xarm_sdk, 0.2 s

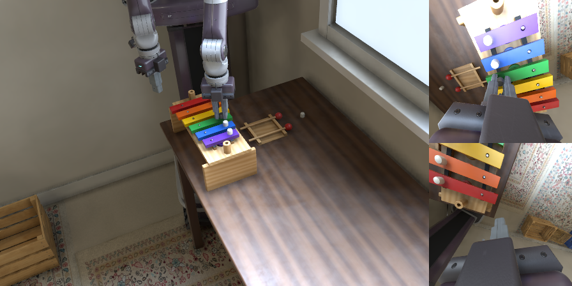R 356 -170 935, 1 1 -100, 71 -70 0, 0. L 471 17 880, 0 0 -100, -24 -97 0, 15. Base. Camera 1608 -56 1743, -76 3 -65, 12 99 -10
right.set_servo_cartesian([356.4, -170.2, 934.5, 179.9, -0.5, 45.6])
right.set_gripper_position(0)
left.set_servo_cartesian([470.6, 17.0, 879.7, -180.0, 0.1, -14.0])
left.set_gripper_position(135)
base.move(0.0, 0.0, 0.0)

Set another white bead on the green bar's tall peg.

right.set_servo_cartesian([356.8, -170.3, 934.5, 179.9, -0.5, 45.6])
left.set_servo_cartesian([470.6, 16.9, 884.3, -180.0, 0.1, -14.0])
left.set_gripper_position(271)
base.move(0.1, -0.1, 0.0)
